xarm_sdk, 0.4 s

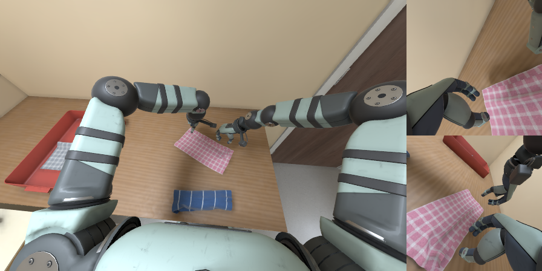R 494 -64 79, -7 -2 -100, 43 90 -5, 34, tips 13 16 105, 20 63 106, 5 63 105, -8 34 55. L 549 99 89, -18 24 -95, -98 -6 17, 34, tips 13 -16 105, 20 -63 106, 5 -63 105, -8 -34 55. Base. Head 5 55. Camera 127 6 637, 57 5 -82, 9 -100 0
right.set_servo_cartesian([494.4, -64.3, 78.8, -177.3, -3.0, 154.1])
right.set_gripper_position(363)
right.move_thumb(12.6, 15.8, 104.5)
right.move_index(19.6, 62.5, 105.6)
right.move_middle(5.5, 63.1, 105.2)
right.move_ring(-8.3, 34.0, 55.3)
left.set_servo_cartesian([549.0, 98.5, 88.8, 169.9, 14.3, -88.9])
left.set_gripper_position(362)
left.move_thumb(12.5, -15.7, 104.8)
left.move_index(19.7, -62.6, 105.7)
left.move_middle(5.1, -62.7, 105.1)
left.move_ring(-8.3, -34.1, 55.0)
base.move(0.0, 0.0, 0.0)
head.move(5.0, 55.0)

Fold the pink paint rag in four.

right.set_servo_cartesian([508.5, -49.5, 78.4, -177.7, -4.1, 156.0])
right.set_gripper_position(361)
right.move_thumb(12.5, 15.2, 104.3)
right.move_index(19.5, 62.4, 105.6)
right.move_middle(5.5, 63.3, 105.1)
right.move_ring(-8.3, 33.9, 55.1)
left.set_servo_cartesian([522.3, 88.0, 88.2, 174.8, 9.4, -73.7])
left.set_gripper_position(361)
left.move_thumb(12.4, -15.2, 104.3)
left.move_middle(5.1, -62.6, 105.2)
left.move_ring(-8.3, -34.3, 55.1)
